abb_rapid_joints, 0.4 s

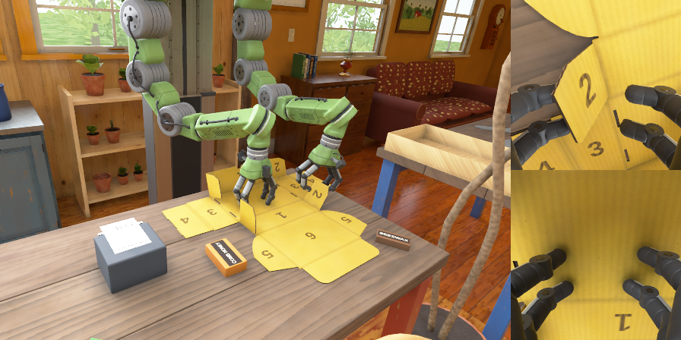R joints -21 -2 36 73 130 135 59, 474 -40 17, 1 2 -100, -3 100 2, 67, tips 19 -35 145, 18 48 147, -18 36 147, -18 -32 145. L joints -2 4 52 45 58 -131 124, 542 138 43, -6 -18 -98, -29 -94 19, 47, tips 18 32 130, 18 -31 130, -18 -30 131, -18 31 130. Torso joints 691. Base. Camera 1185 -612 538, -71 57 -41, 60 80 7
T_ROB_R: MoveAbsJ [-21.0,-2.0,36.3,73.0,130.3,135.2,59.1], vmax, fine, tool0;
T_ROB_R: g_MoveTo 67.1;
T_ROB_R: Set_thumb [18.8,-35.2,145.5];
T_ROB_R: Set_index [18.4,47.9,146.6];
T_ROB_R: Set_middle [-18.4,36.0,146.6];
T_ROB_R: Set_ring [-18.4,-31.9,145.5];
T_ROB_L: MoveAbsJ [-1.8,4.3,52.0,44.8,58.4,-130.7,124.5], vmax, fine, tool0;
T_ROB_L: g_MoveTo 46.9;
T_ROB_L: Set_thumb [18.5,32.1,130.4];
T_ROB_L: Set_index [18.4,-30.8,130.2];
T_ROB_L: Set_middle [-18.4,-29.9,130.6];
T_ROB_L: Set_ring [-18.4,31.3,130.4];
Set_torso [691.2];
Set_base [0.0,0.0,0.0];

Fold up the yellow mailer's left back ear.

T_ROB_R: MoveAbsJ [-21.0,-1.7,34.1,72.4,131.3,132.7,60.6], vmax, fine, tool0;
T_ROB_R: g_MoveTo 87.0;
T_ROB_R: Set_thumb [18.8,-51.7,147.1];
T_ROB_R: Set_index [18.4,51.3,146.6];
T_ROB_R: Set_middle [-18.4,51.0,146.6];
T_ROB_R: Set_ring [-18.4,-50.8,146.7];
T_ROB_L: MoveAbsJ [-8.7,4.6,54.2,42.5,53.7,-124.7,141.2], vmax, fine, tool0;
T_ROB_L: g_MoveTo 42.6;
T_ROB_L: Set_thumb [18.5,29.6,130.9];
T_ROB_L: Set_index [18.4,-26.1,129.3];
T_ROB_L: Set_middle [-18.4,-26.7,129.6];
T_ROB_L: Set_ring [-18.4,27.3,129.4];
Set_torso [689.9];
Set_base [0.0,-0.1,0.0];
